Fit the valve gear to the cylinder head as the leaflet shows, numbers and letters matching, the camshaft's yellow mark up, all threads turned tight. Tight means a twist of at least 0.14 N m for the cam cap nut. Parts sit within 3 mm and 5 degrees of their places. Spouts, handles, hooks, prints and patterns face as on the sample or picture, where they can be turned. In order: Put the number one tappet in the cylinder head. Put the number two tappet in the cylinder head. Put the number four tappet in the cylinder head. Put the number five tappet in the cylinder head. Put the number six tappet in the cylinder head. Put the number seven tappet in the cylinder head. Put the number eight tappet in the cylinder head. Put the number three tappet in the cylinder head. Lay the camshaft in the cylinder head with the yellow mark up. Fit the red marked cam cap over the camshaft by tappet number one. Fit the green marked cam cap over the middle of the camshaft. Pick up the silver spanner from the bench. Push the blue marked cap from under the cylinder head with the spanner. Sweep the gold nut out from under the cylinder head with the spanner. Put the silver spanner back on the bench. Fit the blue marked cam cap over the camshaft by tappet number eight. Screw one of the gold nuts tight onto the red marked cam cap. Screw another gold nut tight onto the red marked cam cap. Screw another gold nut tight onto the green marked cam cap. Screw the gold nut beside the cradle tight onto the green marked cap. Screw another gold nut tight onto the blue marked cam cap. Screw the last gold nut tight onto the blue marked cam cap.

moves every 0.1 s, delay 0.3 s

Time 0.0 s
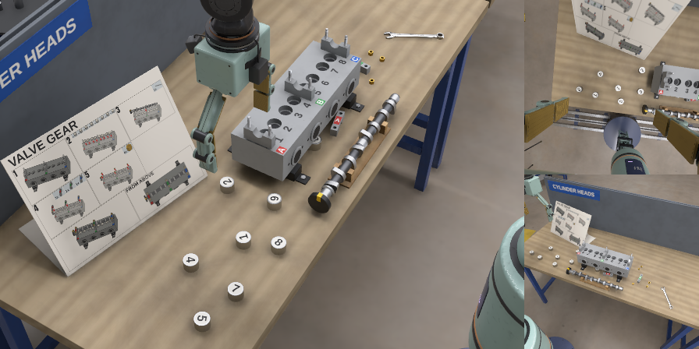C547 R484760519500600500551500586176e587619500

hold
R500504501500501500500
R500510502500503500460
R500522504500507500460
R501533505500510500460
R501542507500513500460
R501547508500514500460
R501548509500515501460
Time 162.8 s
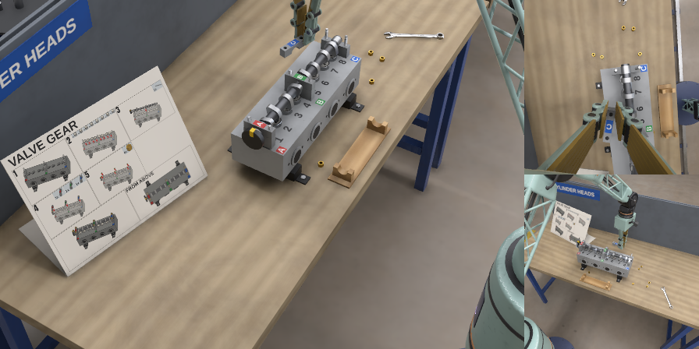C547 R525800652500600500564500423017e585653572

R515497503500519500500
R515497504500518500500
R515497504500518499500
R515497503500519499500
R514497503500519499500
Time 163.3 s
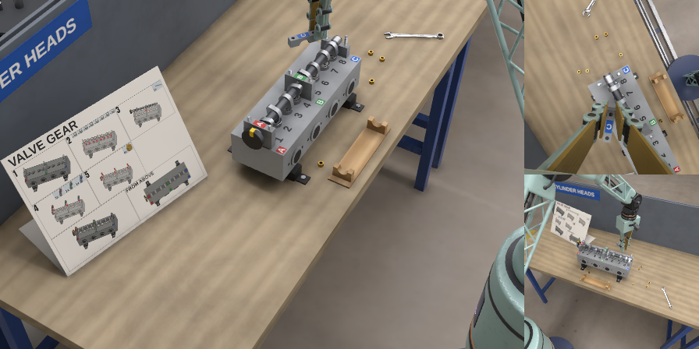C547 R533798654500600500533500406017e590651571

R515496504500518500500
R515496504500518500500
R516496504500519500500
R515497504500519499500
R515497503500519499500
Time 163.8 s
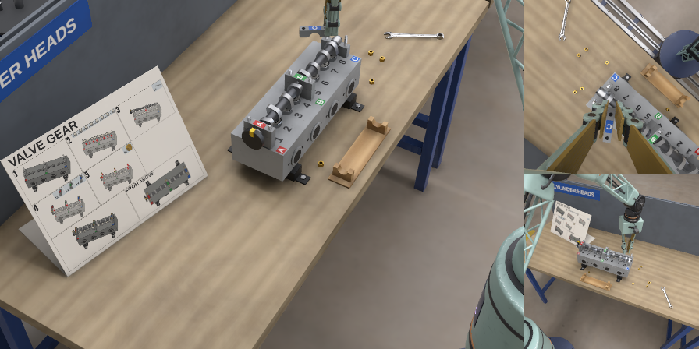C547 R541796656500600500498500400017e595649571

R515498503500518500500
R514499503500517500500
R511503503500514500500
R508508502500511499500
R506510502500507499500
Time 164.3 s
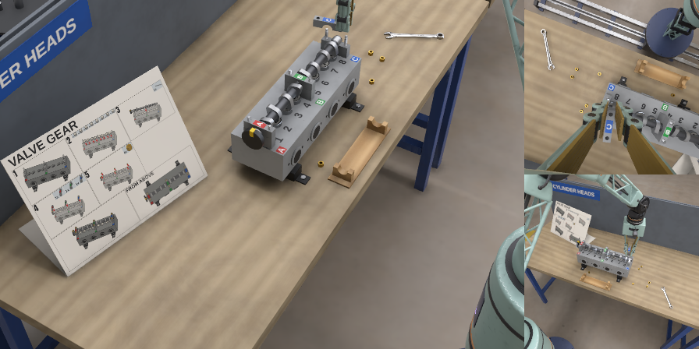C547 R550795658500600500463500407017e600647571

R502509501
R500505500
hold
hold
hold
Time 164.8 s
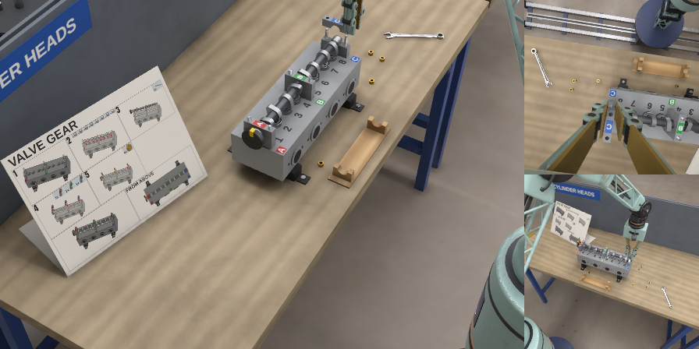C547 R553799659501600500450500414017e600649573

R501503499500501501500
R501506499
R501507499
R500507500
R500508500
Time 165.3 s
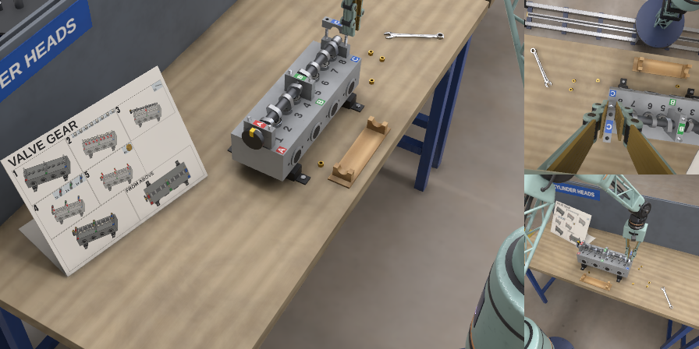C547 R553800659500600500449500414017e600649574

R499510500
R500511500
R500511500
R500511500
R500509500
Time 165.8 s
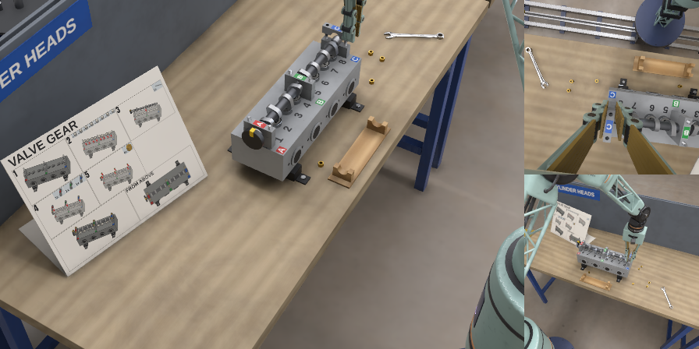C547 R553804659500600500449500414017e599651576

R500505500
hold
R500501500
hold
R500501500500500500510
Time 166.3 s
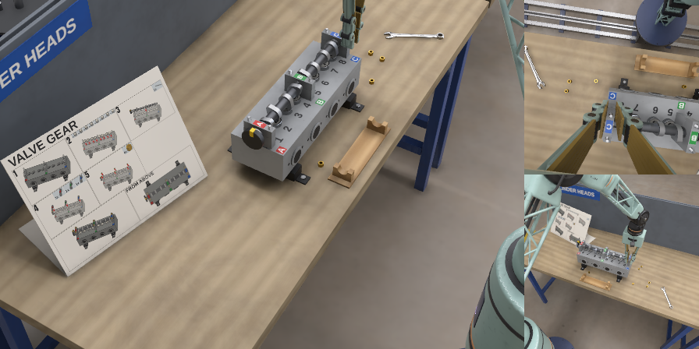C547 R553809659500600500449500414017e598652577

R500500500
R500499500
hold
hold
hold
hold
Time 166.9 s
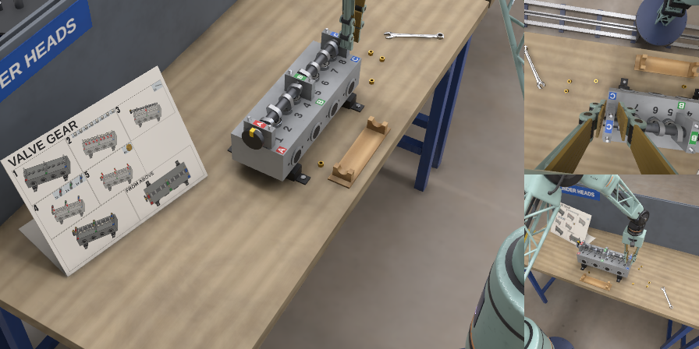C547 R553808659500600500449500414027e598652577

hold
R500494500
R500488500
R501481500500498500500
R501479501500495500503
R502482501500491500500
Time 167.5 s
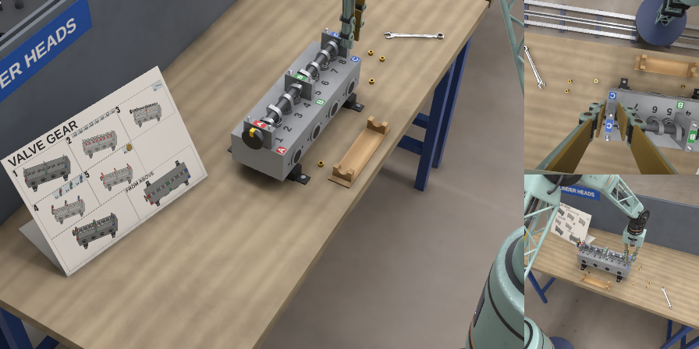C547 R553806659500600500449500414027e599651576

R503489502500486500500
R503497502500483499500
R504500502500482499500
R504500501500481500500
R505500502499481500500
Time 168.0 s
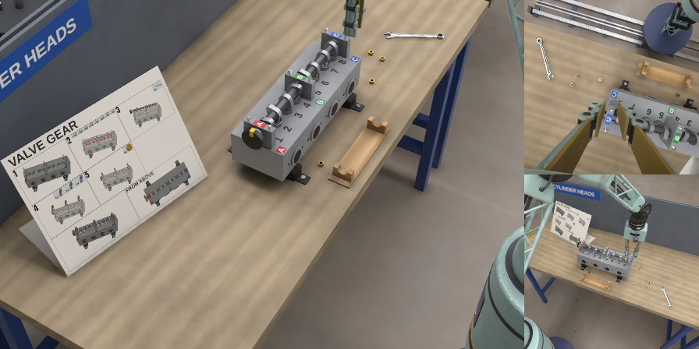C547 R554798660500600500468500405030e601648573

R504500502500481500500
R504501503500481500500
R505500502500481500500
R504500502500481500500
R504500502500481500500
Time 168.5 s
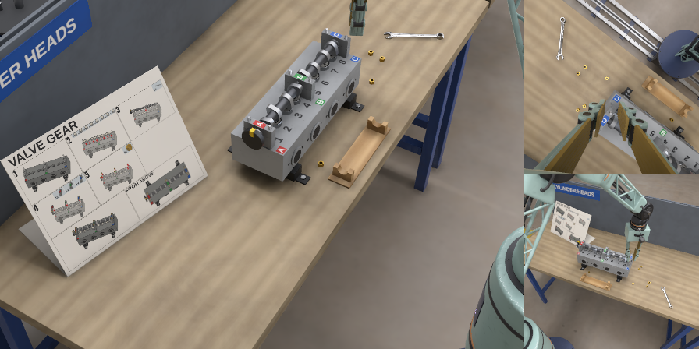C547 R556798660500600500500500400030e602648573

R505500502500482500500
R505501502500482500500
R504501502500481500500
R504501502500481499500
R504501502500481499500
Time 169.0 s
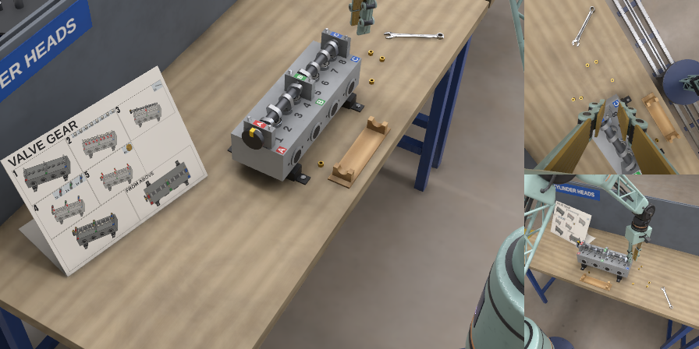C547 R559799662499600500539500408030e603648574

R504502502500481500500
R504502502500481500500
R504502502500482500500
R504502502500482500500
R505502502500481500500
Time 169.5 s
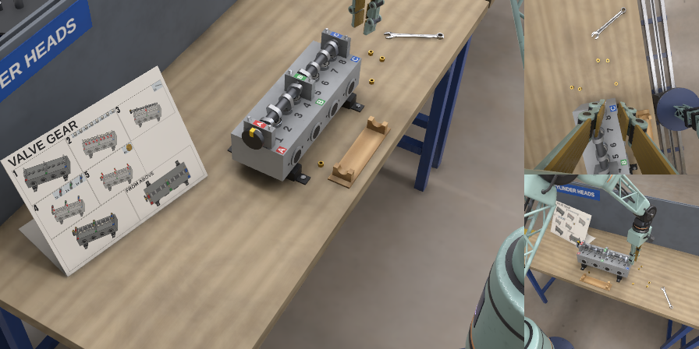C547 R561799663500600500570500429030e604648575

R505502502500481500500
R505501502501481500500
R504502502501481500500
R504504502500481500500
R504506502500482500500
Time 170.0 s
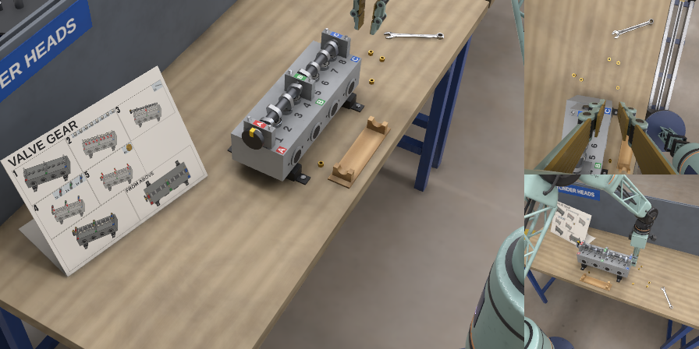C547 R564800664500600500591500458030e605649576

R504509502500482500500
R504511502500481500500
R504514502500481500500
R504514501500481500500
R504514502501481500500
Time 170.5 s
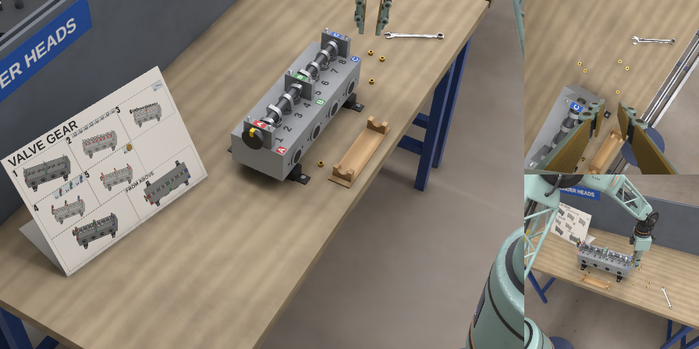C547 R566804665500600500600500493030e605650578

R505515503501481500500
R505514502500481500500
R504514502500481500500
R504514502500482499500
R505515502501482499500
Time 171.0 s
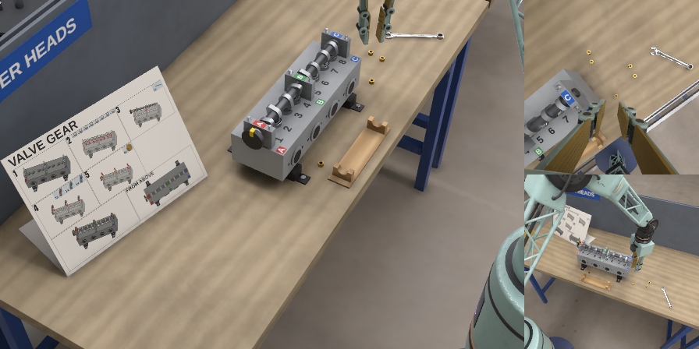C547 R568812666500600500595501530030e605653582

R504516502501481500500
R504516501500481500500
R504517501500483500500
R503521502500486500500
R502527501500491500500
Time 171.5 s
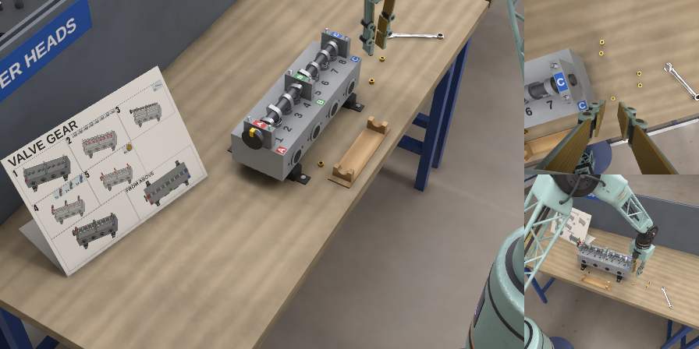C547 R571821667500600500578500562030e604657587

R500533501500496500500
R500534500501499500500
R500533500
R500525499
R501515500
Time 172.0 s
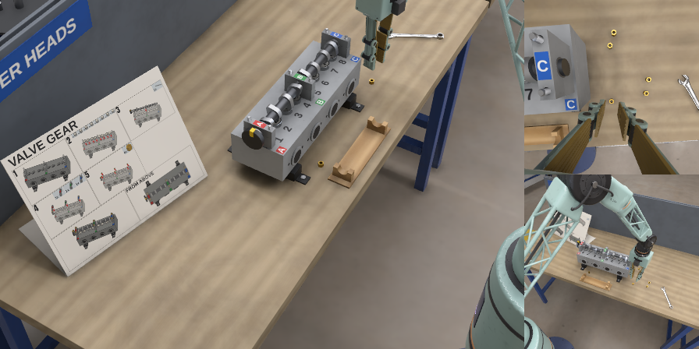C547 R571836668500600499568500573030e602664595

R500506500
R500502500
hold
hold
R500507500
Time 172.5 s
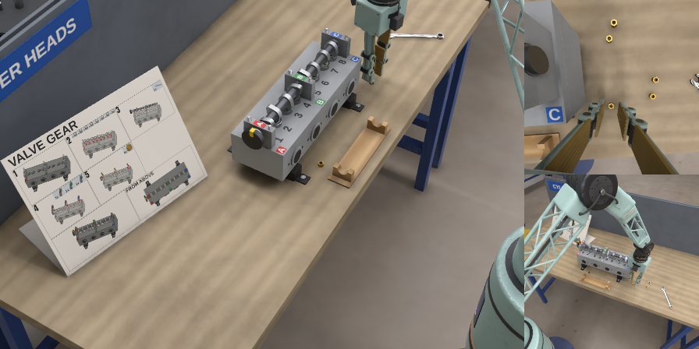C547 R572844668500600500568500573030e600668598

R500514500500500500470
R500513500
R500506500
R500501500
hold
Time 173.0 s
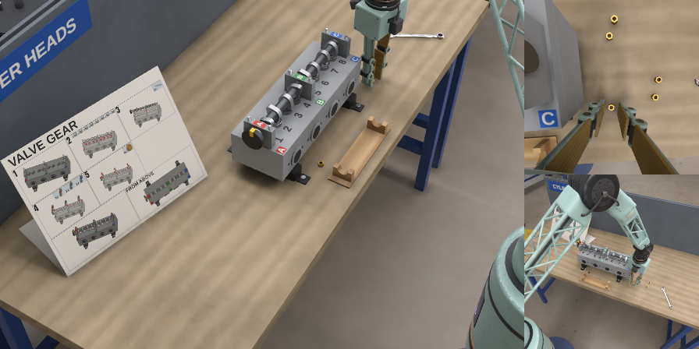C547 R572848667500600500568500573025e599671601

hold
hold
hold
R500496500
R499489500
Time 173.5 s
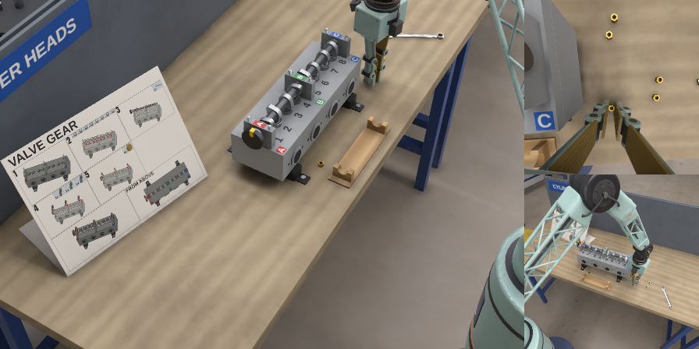C547 R572848667500600500568500573011e599671601

R499475498500499500500
R498464497500498500500
R497454495499496500500
R495451494499495500500
R492453490499493500500
R489458487499490500500
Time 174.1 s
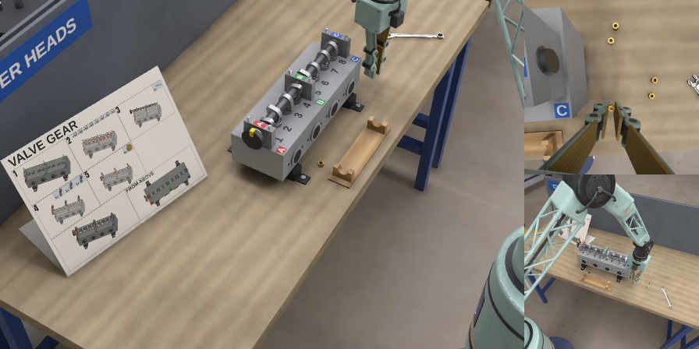C547 R571836667500600501567499575011e602662592

R486469483499487499500
R483478479499484499500
R480486476499482500500
R481489475499482500500
R481490475499482500500
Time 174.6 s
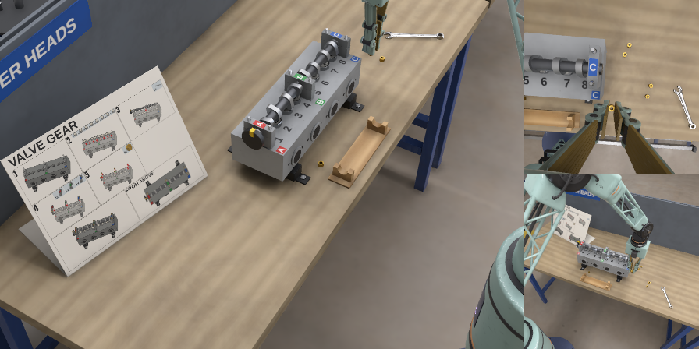C547 R565814659500600501551499586011e603650578

R481490475498481500500
R480491476498481500500
R480491475499482501500
R481491475499482501500
R481491475499482501500
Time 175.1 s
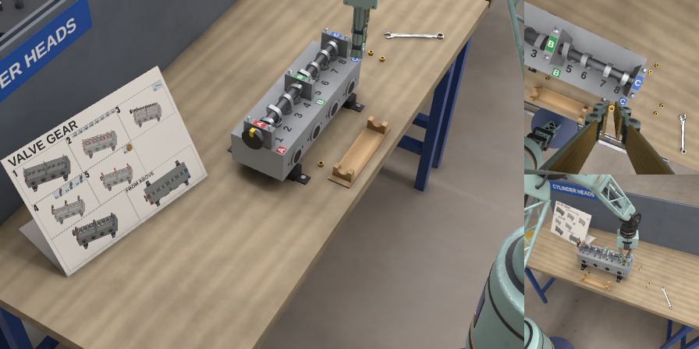C547 R555808646501600501518499598011e599645568

R480491476499482500500
R481491475499482500500
R481492475499481500500
R481491476498481501500
R480491476498482501500
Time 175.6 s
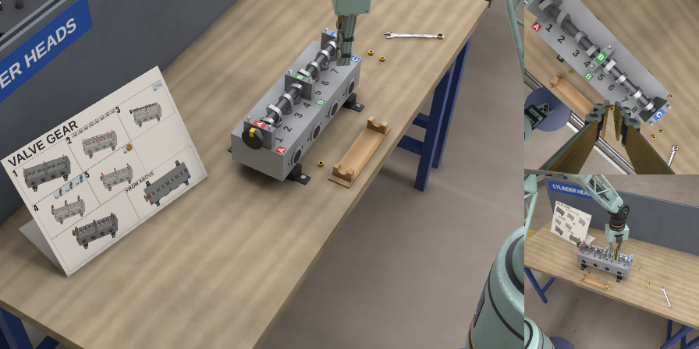C547 R544803632500600501483499599011e596641558

R480493476499482500500
R480495475499482500500
R481496475499482500500
R481497475499482501500
R480499475499482501500
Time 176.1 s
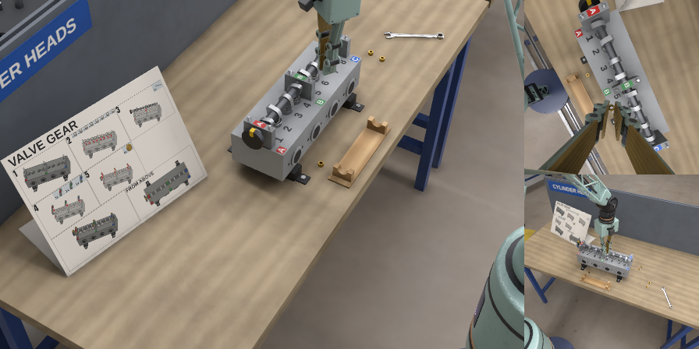C547 R533799619501600501450500587011e592639549

R481499475499482501500
R481499475499481501500
R481499475499481501500
R480499476499482500500
R480499476499482500500
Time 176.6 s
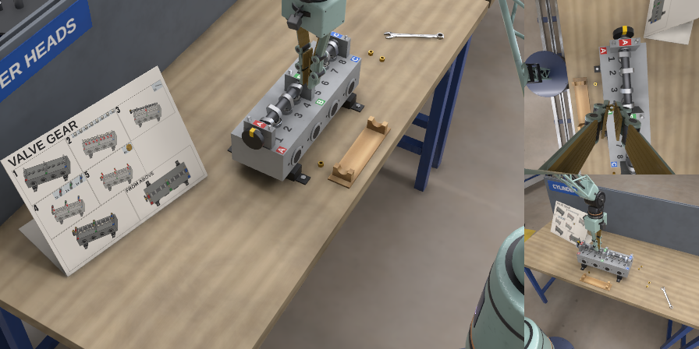C547 R522798605501600501423500564011e588637542

R480499475499482501500
R481499475499482501500
R481499476499482501500
R481500476498482500500
R482501477498483500500
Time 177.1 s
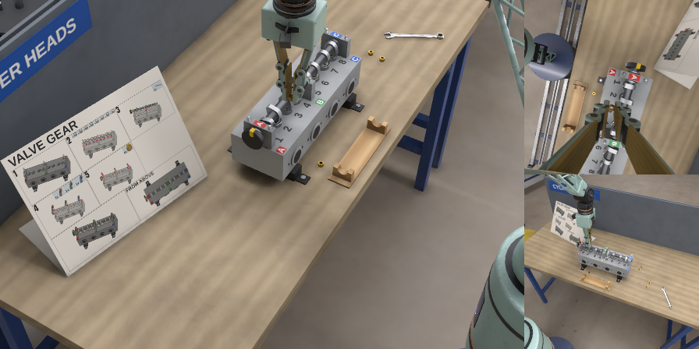C547 R512797591501600501406500533011e584637535

R484505481499486501500
R489509486499489501500
R494511492499494501500
R498509497499498501500
R499505499
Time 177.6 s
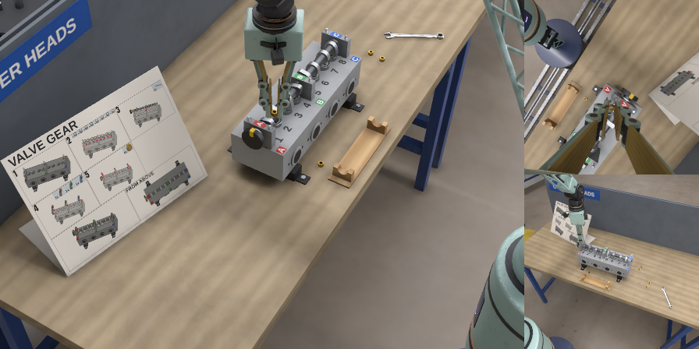C547 R503798580501600501400501505011e579638531

hold
R500500500
hold
hold
R500502499
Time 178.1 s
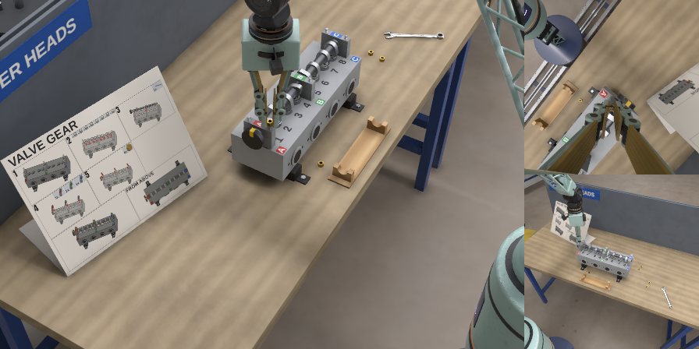C547 R501801578500600500400500499011e577639532

R500503499
R500504500
R500504500
R500504500
R500504500500502500500
R500503500500516500500
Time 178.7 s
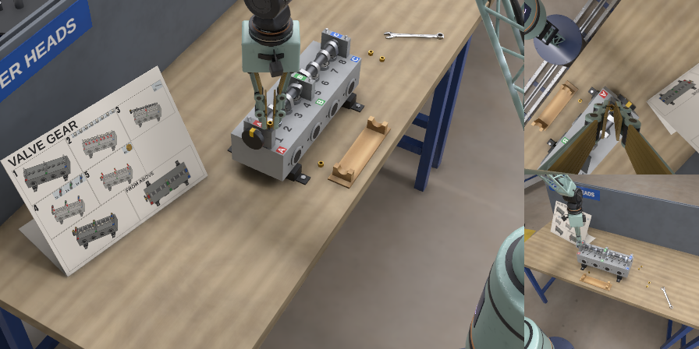C547 R501803578500600500400500499011e576640532

R500503500500532500500
R500503500500539500500
R500503500500540500500
R500503500500540500500
R500503500500540500500
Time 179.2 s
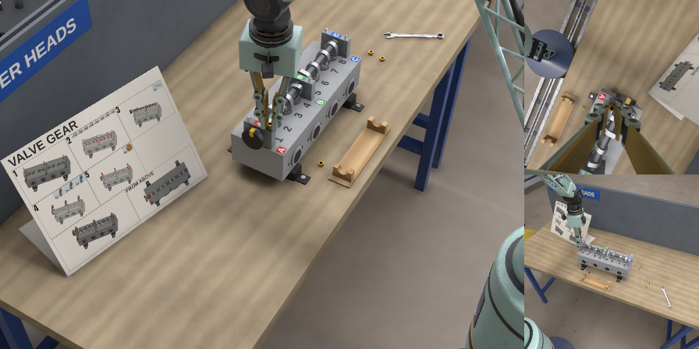C547 R501803578500600500407500538011e576640532

R500503500500540500500
R500503500500539500500
R500503500500539500500
R500503500500540500500
R500503500500540500500
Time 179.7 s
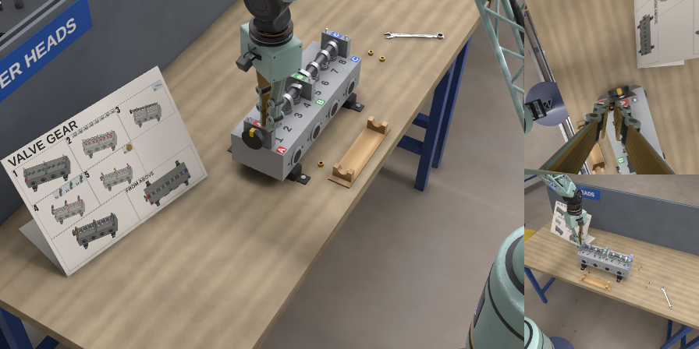C547 R501803578500600500458500591011e576640532

R500503500500540500500
R500503500500540500500
R500503500500540500500
R500503501500540500500
R500503501500540500500
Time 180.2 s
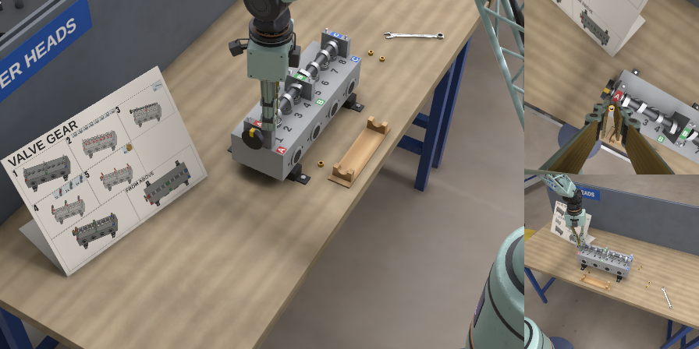C547 R501804578500600500531500595011e576640532

R500503501500540500500
R500503500500540500500
R500503500500540500500
R500503501500540500500
R500503501500540500500
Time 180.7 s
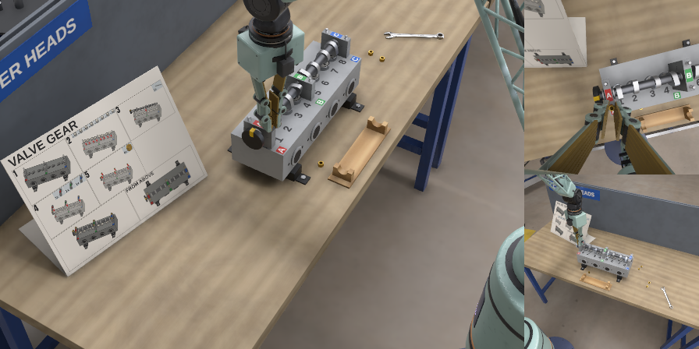C547 R501804578500600500588500548011e576640532

R500503501500540500500
R500503501500540500500
R500503501500540500500
R500503501500540500500
R500503500500540500500
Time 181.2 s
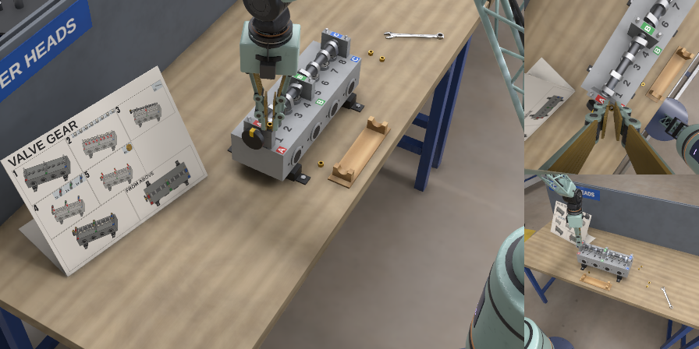C547 R501804578500600500597500475011e576640532

R501503500500540500500
R501503500500540500500
R501503501500539500500
R501503500500539500500
R501503500500540500500
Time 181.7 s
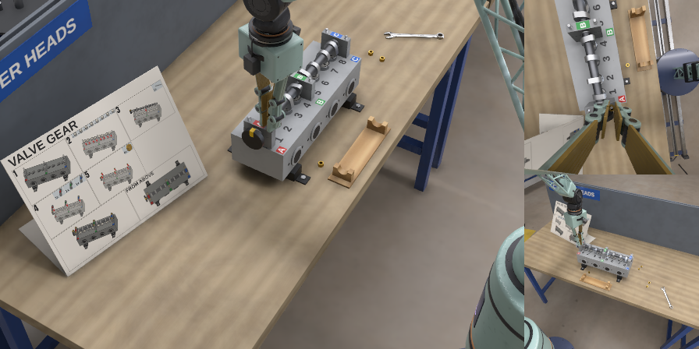C547 R501804578500600500553500415011e576640532

R501503500500540500500
R501503500500540500500
R501503500500533500500
R501503500500517500500
hold
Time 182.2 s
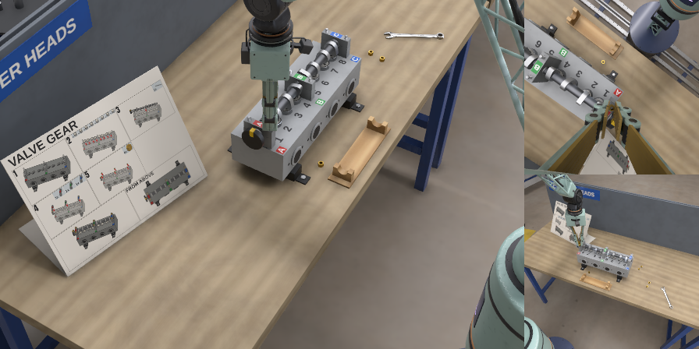C547 R501804578500600500481500402011e576640532

hold
R501503500500497500510
R501503500500492500508
R501503500500479500500
R501503500500467500500
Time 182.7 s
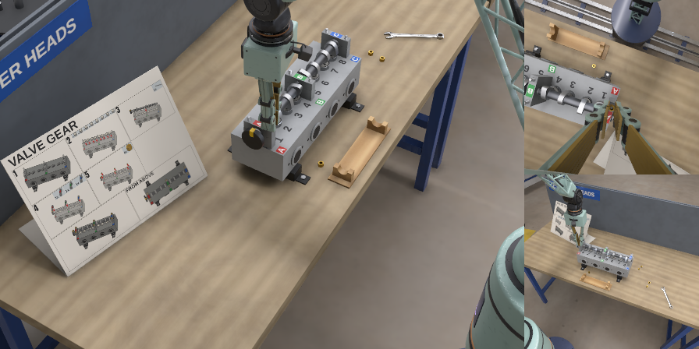C547 R501804578500600500469500405011e576640532

R501503500500461500500
R501503500500460500500
R500503500500459500500
R500500500500460500500
R500499500500460500500
